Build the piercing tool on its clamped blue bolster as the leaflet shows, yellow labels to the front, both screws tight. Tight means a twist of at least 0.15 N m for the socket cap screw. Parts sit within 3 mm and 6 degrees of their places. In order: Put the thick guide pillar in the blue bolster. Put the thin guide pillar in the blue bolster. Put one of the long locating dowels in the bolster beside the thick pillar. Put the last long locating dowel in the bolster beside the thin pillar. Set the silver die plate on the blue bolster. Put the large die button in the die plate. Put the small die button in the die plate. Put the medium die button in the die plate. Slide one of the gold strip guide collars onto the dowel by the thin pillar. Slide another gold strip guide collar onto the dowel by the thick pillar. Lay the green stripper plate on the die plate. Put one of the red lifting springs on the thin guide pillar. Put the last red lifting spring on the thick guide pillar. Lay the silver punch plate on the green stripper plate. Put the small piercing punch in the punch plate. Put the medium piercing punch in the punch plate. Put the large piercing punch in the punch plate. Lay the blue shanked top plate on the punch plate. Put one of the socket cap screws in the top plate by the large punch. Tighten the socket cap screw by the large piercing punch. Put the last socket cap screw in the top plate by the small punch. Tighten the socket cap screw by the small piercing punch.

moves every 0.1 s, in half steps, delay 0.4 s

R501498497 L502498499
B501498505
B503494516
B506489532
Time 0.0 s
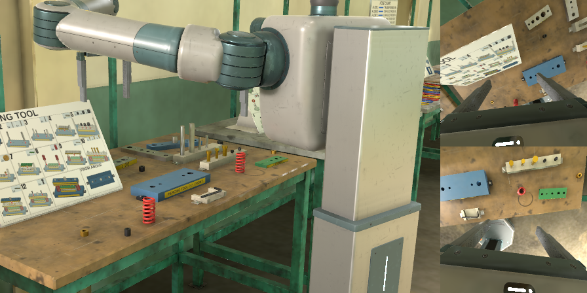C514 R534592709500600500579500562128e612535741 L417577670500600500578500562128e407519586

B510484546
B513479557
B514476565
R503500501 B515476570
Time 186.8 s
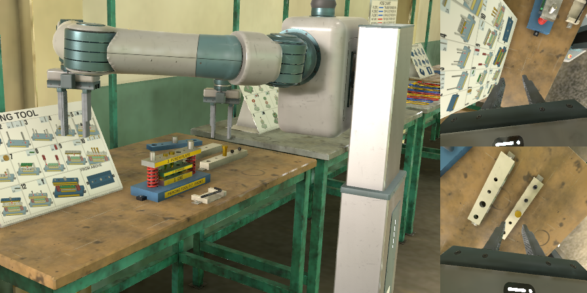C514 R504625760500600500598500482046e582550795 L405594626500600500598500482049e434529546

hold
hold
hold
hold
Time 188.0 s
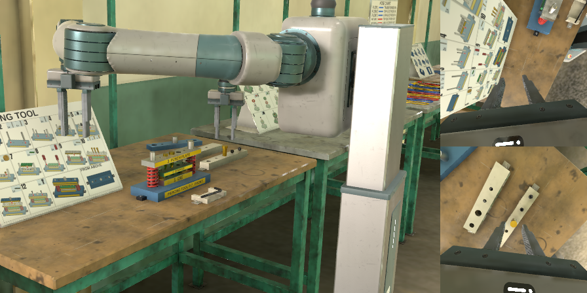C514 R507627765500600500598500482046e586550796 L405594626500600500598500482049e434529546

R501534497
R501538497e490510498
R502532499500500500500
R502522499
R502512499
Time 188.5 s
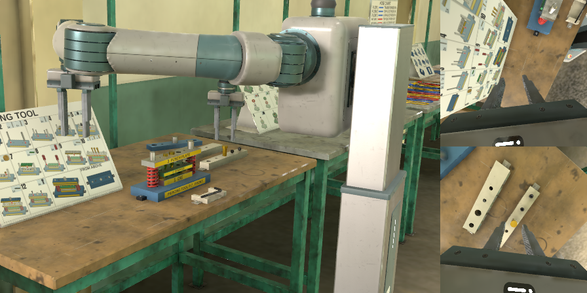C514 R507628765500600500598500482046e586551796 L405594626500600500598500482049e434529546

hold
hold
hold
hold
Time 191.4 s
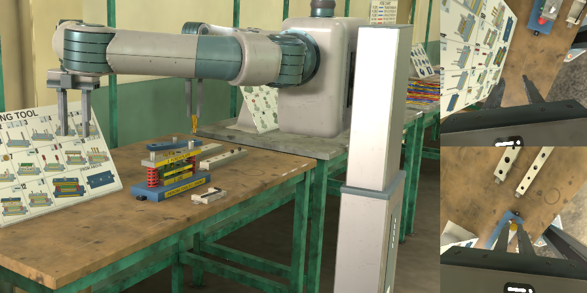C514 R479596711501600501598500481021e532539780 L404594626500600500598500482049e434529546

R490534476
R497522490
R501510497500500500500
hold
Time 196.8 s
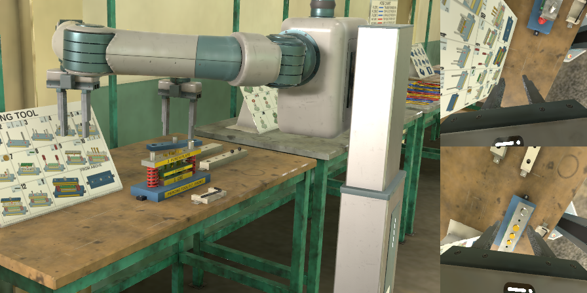C514 R468609698498600500592502460076e517547768 L404594626500600500598500482049e434529546

R494514602498592501500e551504534
R494514602500592500500
R493514603500592500500
R493516603500592500500
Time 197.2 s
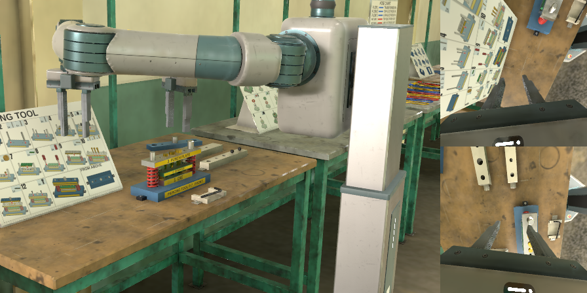C514 R467607714498600500561501421076e526546775 L404594626500600500598500482049e434529546

R493516603498592501500
R493516603498592501500
R493516603500592500500
R493516603500592500500
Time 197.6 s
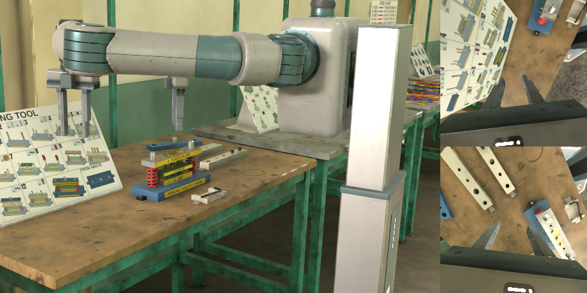C514 R465610730498600500514500401076e535547781 L405594626500600500598500482049e434529546

R493516603500592500500
R493514603500592500500
R492514601500592500500
R493514600500592500500
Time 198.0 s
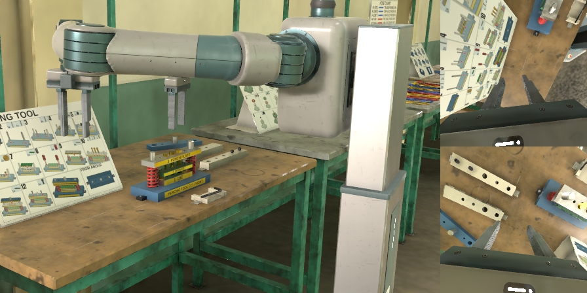C514 R464612747499600500464499407076e541549784 L405594626500600500598500482049e434529546

R494516602500592500500
R494516602500592500500
R493516603500592500500
R492516601500590500500
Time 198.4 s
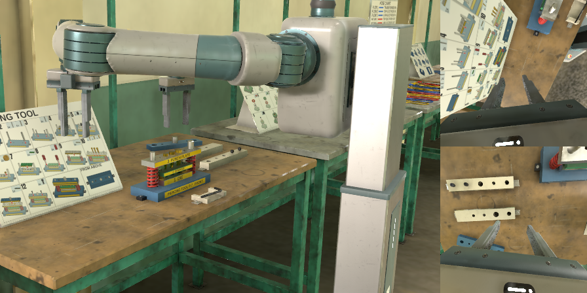C514 R462615763499600500423499436076e545550786 L405594626500600500598500482049e434529546

R492516601502590499500
R493518600502590499500
R493522600502592499500
R493528600503592501500
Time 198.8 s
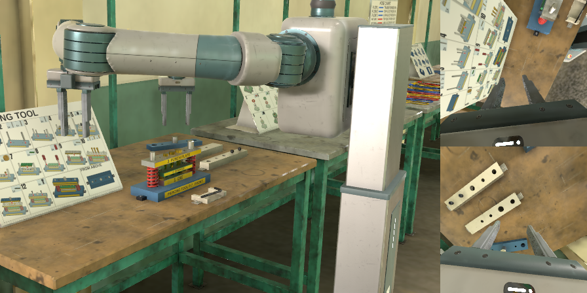C514 R461618779500600499402499483076e547552786 L405594626500600500598500482049e434529546

R492536599503590501500
R492546594503586501500
R495558586500578500500
R496564565500562500500
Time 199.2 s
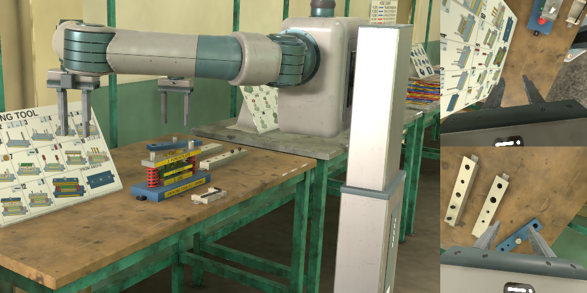C514 R459621796500600499405500533076e544553785 L405594626500600500598500482049e434529546

R499562546503542501500
R499548525503524501500
R502532512
R500516504
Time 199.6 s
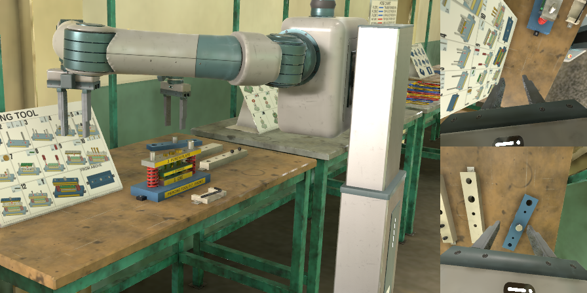C514 R458628811500600499432501573076e538555782 L405594626500600500598500482049e434529546

R502506499
hold
hold
hold
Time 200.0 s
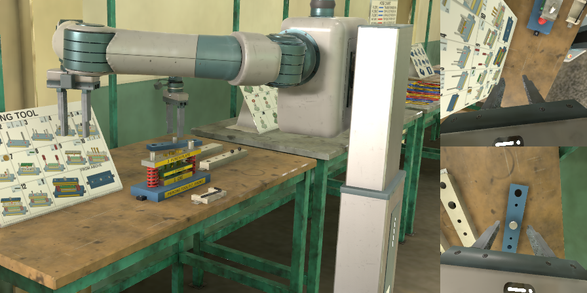C514 R457637817500600499447501585076e533558778 L405594626500600500598500482049e434529546

hold
hold
R503496496
R502496495
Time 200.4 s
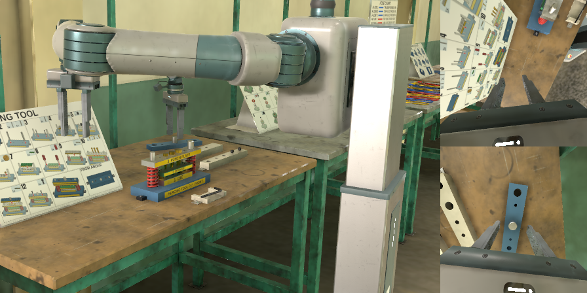C514 R457638817500600500447500585076e532559777 L405594626500600500598500482049e434529546

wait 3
R503512496
R503528494
R503544494
R504548495
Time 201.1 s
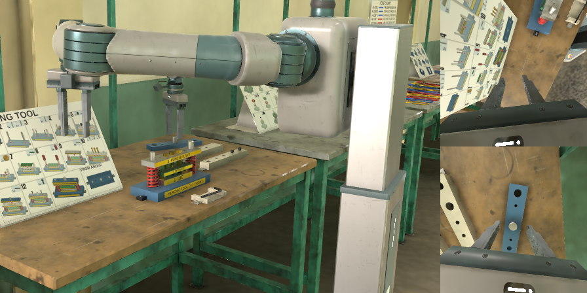C514 R457638817500600500447500585076e532559777 L405594626500600500598500482049e434529546

R504542495
R503528496
R503514496
hold
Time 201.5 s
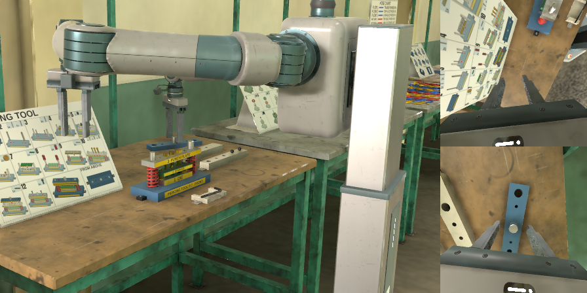C514 R457643817500600500447500585076e532560776 L405594626500600500598500482049e434529546

hold
hold
hold
R504498498500500500460
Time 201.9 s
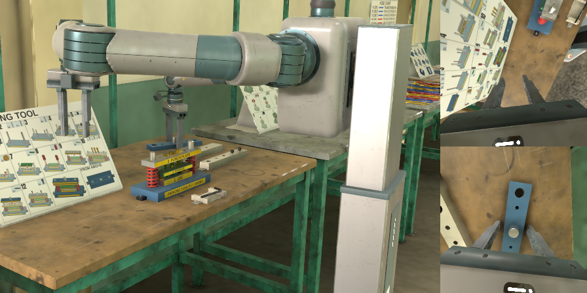C514 R457647816500600500447500585076e530563775 L405594626500600500598500482049e434529546

R504498498500500500460
R504498498500500500460
R503496496500500500460
R503496496500500500490
R503496496500500500490
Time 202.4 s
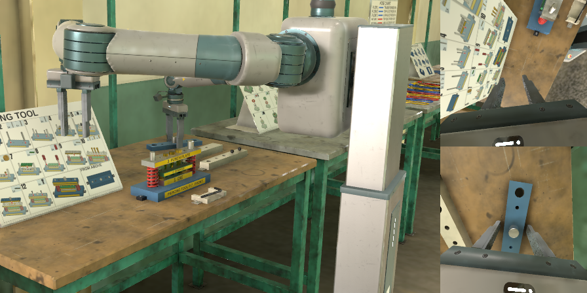C514 R457648816500600500447500585058e530563775 L405594626500600500598500482049e434529546

R503490496500500500490
R503476496
R503450496
R504416495500498500500
R502392481501488502500
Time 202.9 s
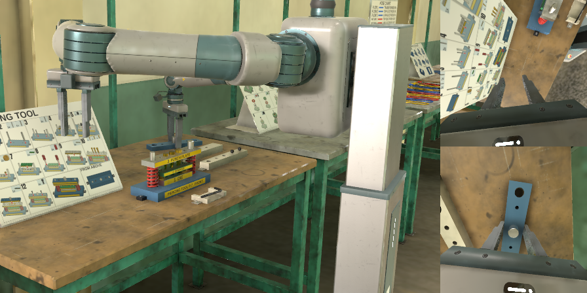C514 R457648817500600500447500585052e530563775 L405594626500600500598500482049e434529546

R505380457501470502500
R507396431501450502500
R509414410500434500500e534468527
R510434398500424500500e529478521
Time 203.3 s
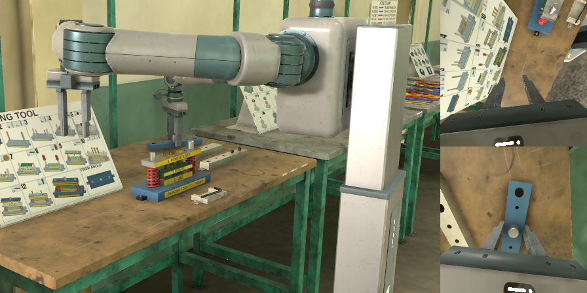C514 R457644817501600499447501585052e532562776 L404595627500600500598500482049e434529546

R509448392500420500500e519482515
R508454390500418500500e514490509
R509458387500416500500e507490505
R508462385500416500500e501490502
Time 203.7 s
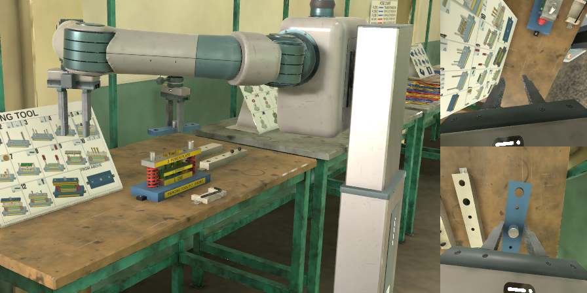C514 R458629808500600500429500571052e540555783 L405594626500600500598500482049e434529546

R508464385500416500500e493488499
R506464386498416501500e489492497
R506464386498416501500e484490495
R507464388500416500500e480490492
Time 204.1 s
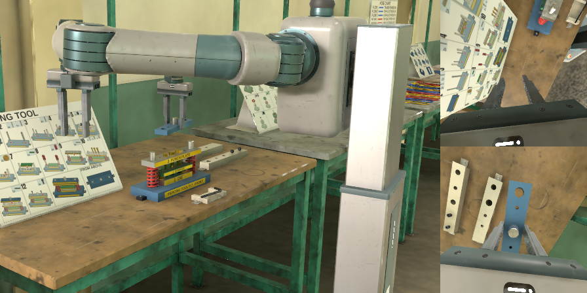C514 R459623792500600500405500533052e545554785 L404594626500600500598500482049e434529546

R509464387500416500500e474492489
R509464387500416500500e470492486
R506464386500416500500e464492483
R507464388500418500500e461488482
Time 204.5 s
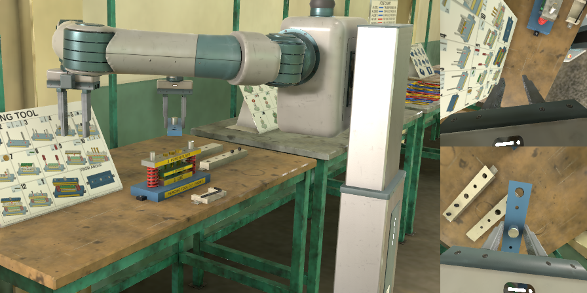C514 R460620774500600500401500486052e545552786 L404594626500600500598500482049e434529546

R510464389500418500500e458488479
R510464389500418500500e454486477
R510466389500418500500e453486475
R508466390500418500500e449486470
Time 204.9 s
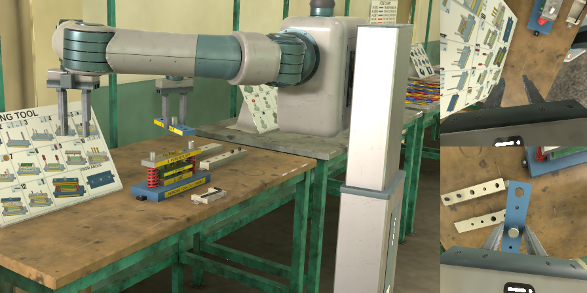C514 R461616756500600500418500443052e542551784 L404594626500600500598500482049e434529546

R510466389500416500500e448486469
R510466389499416498500e447486467
R510466389500418500500e445488463
R508464390500418500500e443488460
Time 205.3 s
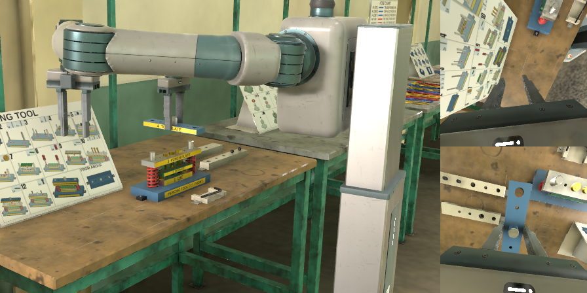C514 R462612739500600501452501412052e536549781 L404594626500600500598500482049e434529546

R508464390498418501500e440486454
R510468389498418501500e438484449
R511472391500418500500e439488448
R511480391500418500500e440492445
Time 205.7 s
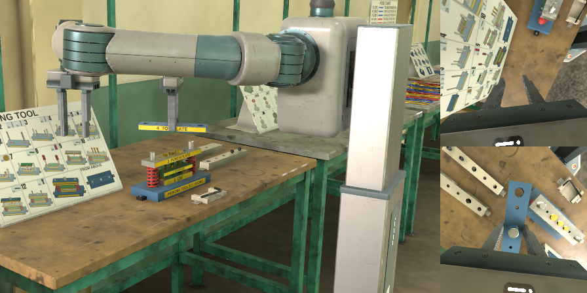C514 R463609721500600501498501400052e527548776 L404595626500600500598500482049e434529546

R510486393500418500500e440494441
R509498405500428500500e450502447
R509510426500444500500e462510457
R506516452500464500500e476514472
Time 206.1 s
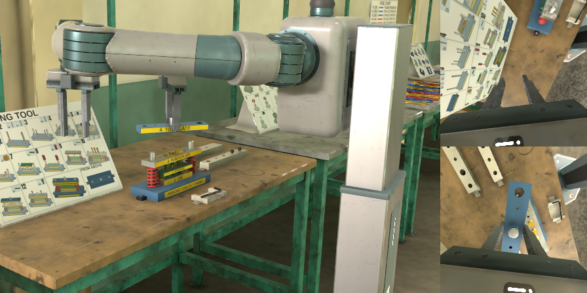C514 R464605704500600500543500410052e518546768 L404595626500600500598500482049e434529546

R505514475498480501500e486510482
R503506489e494506492
R504498495e500504500
Re499502498
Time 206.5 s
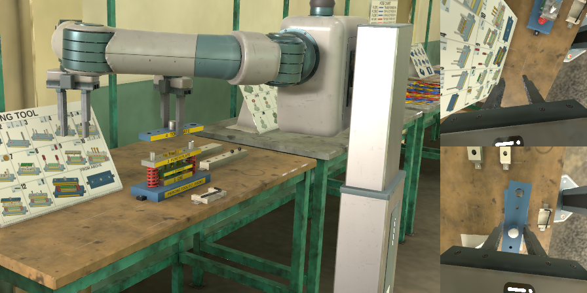C514 R465606688500600501576500435052e509546759 L404595626500600500598500482049e434529546

hold
R504488500500500500500
R503488501
hold
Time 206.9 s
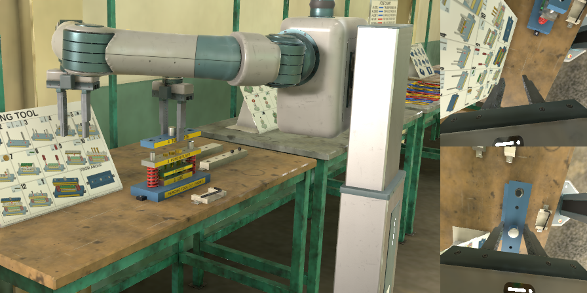C514 R465609685500600500581500442052e508548758 L404595626500600500598500482049e434529546

hold
hold
hold
hold
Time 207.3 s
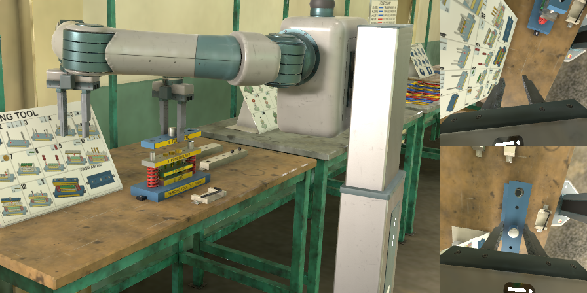C514 R465609685500600500581500442052e508548757 L404595626500600500598500482049e434529546

hold
hold
R504490503
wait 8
R505498502
R507508501
R507516501
R504516500
R503522501
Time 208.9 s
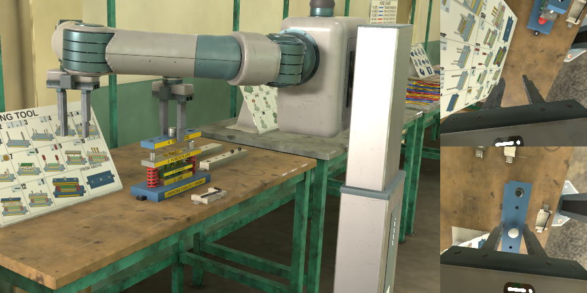C514 R465610685500600500581500442052e508548758 L404595626500600500598500482049e434529546

R503528501
R504526500
R503518501
hold
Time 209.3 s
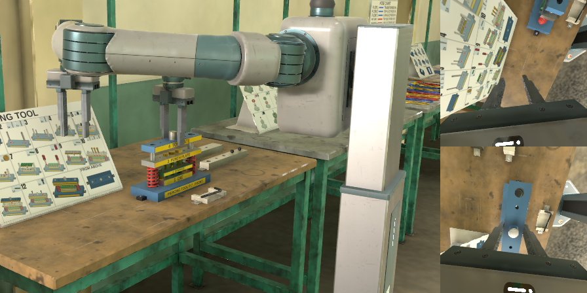C514 R465613685500600500581500442052e508551758 L404595626500600500598500482049e434529546

hold
hold
hold
R504498500500500500516
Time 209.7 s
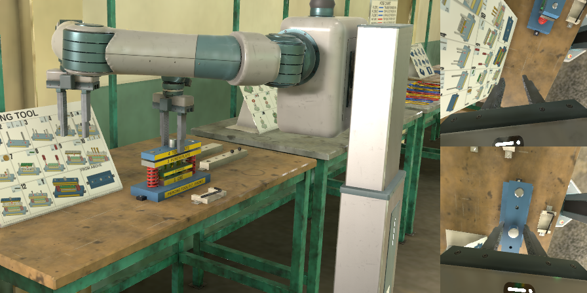C514 R465619685500600500581500442052e509554758 L404595626500600500598500482049e434529546

hold
hold
hold
R503502501
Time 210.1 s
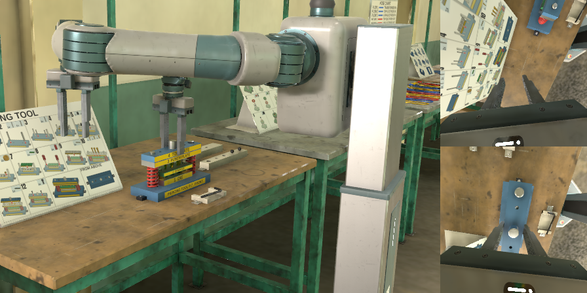C514 R465620685500600500581500442052e509555758 L404595626500600500598500482049e434529546

R503488501
R503472501
R503444501e496462505
R504422500
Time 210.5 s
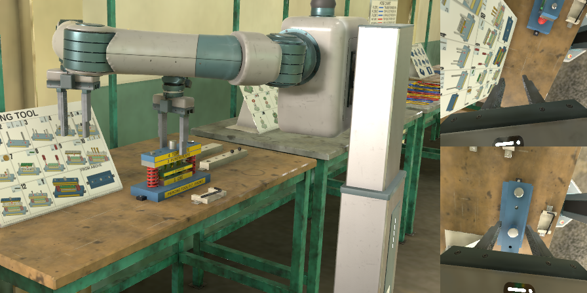C514 R465619685500600500581500442068e509555758 L405594626500600500598500482049e434529546

R503416501
R503428501
R503452501
hold
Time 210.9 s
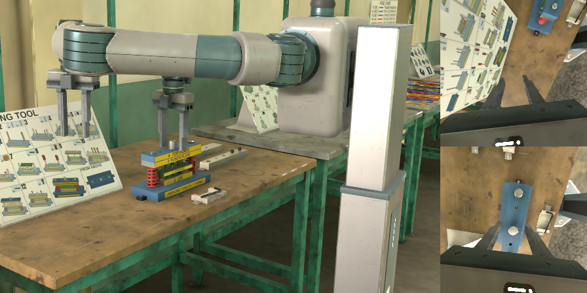C514 R465615685500600500581500442068e508553758 L404595626500600500598500482049e434529546

hold
hold
hold
B499501499
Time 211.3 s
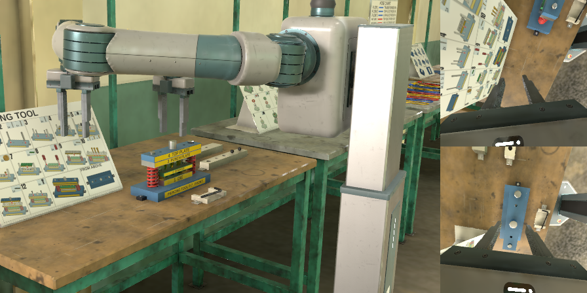C514 R465604685500600500581500442068e508545758 L404595626500600500598500482049e434529546

B494506492
B485515479
B474526465
B466534454
B461540448
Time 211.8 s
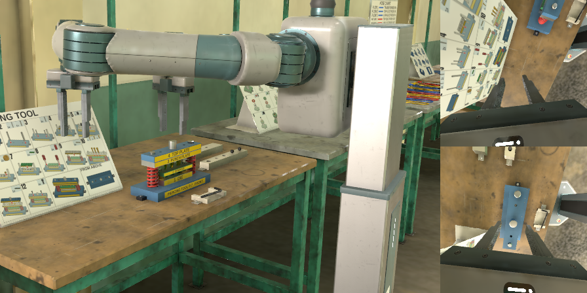C514 R465604685500600500581500442068e508544758 L404595626500600500598500482049e434529546

B460542445
B462540447
B468534454
B475526464
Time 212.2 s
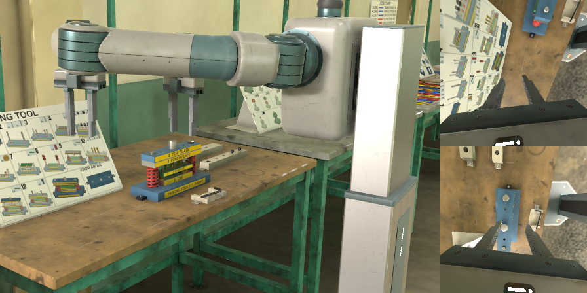C514 R475604683501600500575499434068e524544751 L409594630500600500596500472049e431529547

B485516478
B494506492
hold
hold
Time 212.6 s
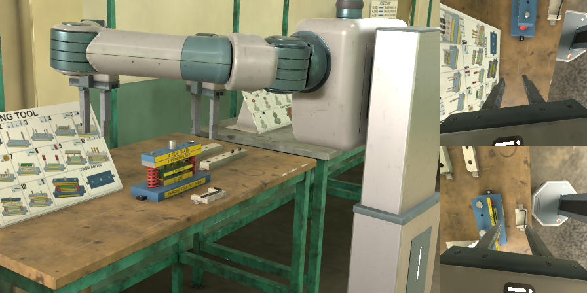C514 R491603674500600500564500423068e550544734 L418594632500600500591500458049e426529548

hold
hold
hold
hold
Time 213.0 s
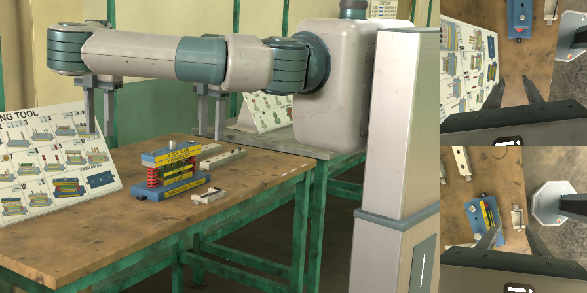C514 R495604672500600500561500421068e556544730 L419595633500600500589500454049e425529549

hold
hold
hold
hold
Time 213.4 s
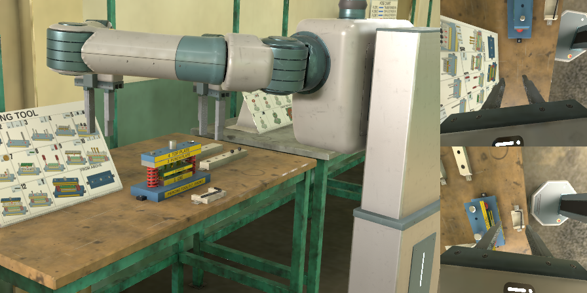C514 R495604672500600500561500421068e556544730 L419594633500600500589500454049e425529548

hold
R506502512500496500469 L494498497500494500500
R509506531500492500500 L482498491500488500500
R517516563500484500500 L461498482500478500500
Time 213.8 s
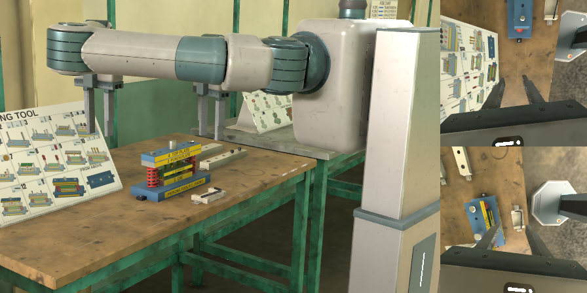C514 R495604672500600500561500421068e556544730 L419595633500600500589500454049e425529548

R526522593500478500500 L446496474500468500500
R532530619500472500500 L440496470500466500500
R536532635500466500500 L446496474501468502500
R538536643500464500500 L459496478501476502500
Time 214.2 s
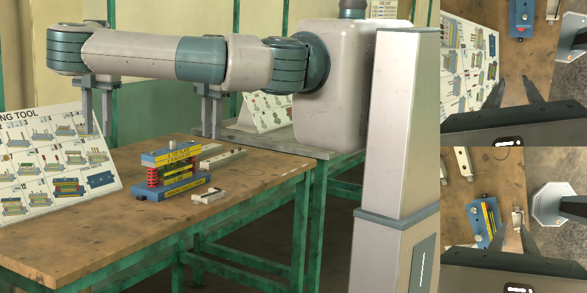C514 R495604675501600500563500422037e557544731 L418595632500600500591500458049e425529548

R538536647501464502500 L471496483501482502500
R538538647501464502500 L481496490500488500500
R538536647501462502500 L488498495500492500500
R538536647500462500500
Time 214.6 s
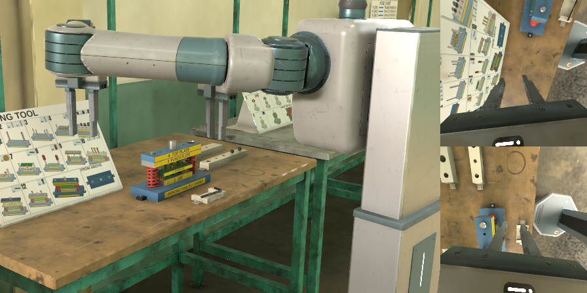C514 R500609693501600500574499433037e569546737 L408594628500600500597500474049e425530545

R538536647500462500500 L499498498
R538538647500462500500
R538538647503462501500
R538538647503464501500
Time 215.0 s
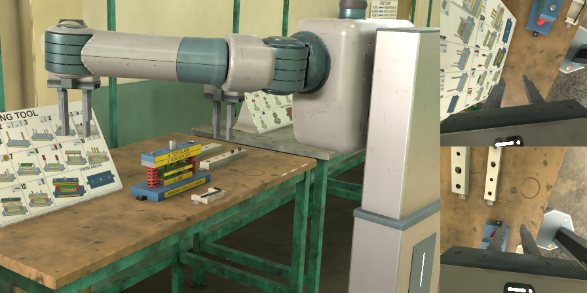C514 R505615717500600500586500450037e584548743 L405594627501600500598499481049e425530544

R538536647503464501500
R538536647501464502500
R538536647501462502500
R536536643503462501500
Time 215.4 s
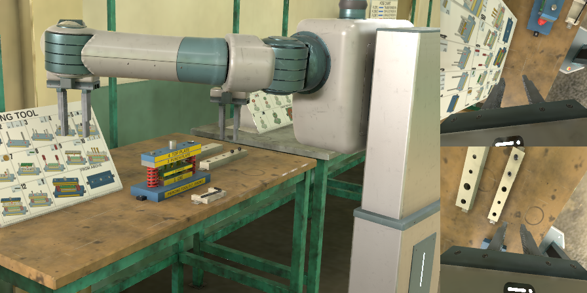C514 R511622740501600499595499468037e595550745 L404594626500600500598500481049e425530543

R535534637503464501500
R529528618503470501500
R525522591503476501500
R516512561503484501500
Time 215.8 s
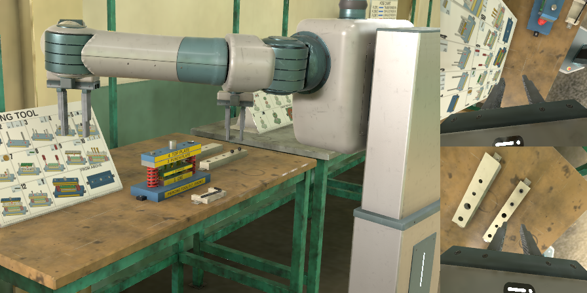C514 R516628764500600499599500488037e599551746 L405594627500600500598500481049e425530543

R509506536503490501500
R505502518
hold
hold
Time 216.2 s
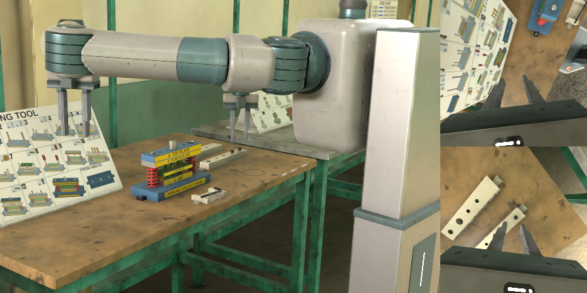C514 R521633782500600499600500504037e598553745 L405594627500600500598500481049e425530543

hold
hold
hold
hold
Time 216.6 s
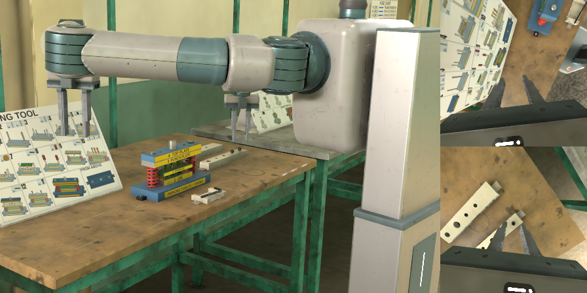C514 R522633786500600500600500507037e596553745 L405594627500600500598500481049e425530543

R501498497
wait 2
R501510497
R501522497
R501534497
R501538497
R501532497
R501522497
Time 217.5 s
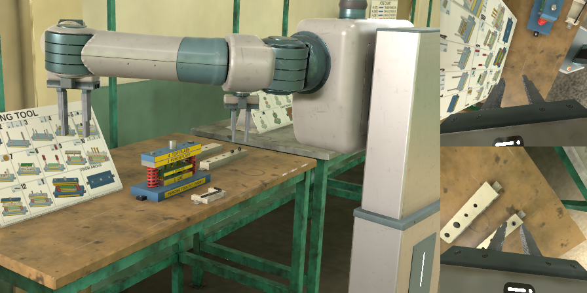C514 R522634786500600500600500507037e596553745 L405594627500600500598500481049e425530543

hold
hold
hold
hold
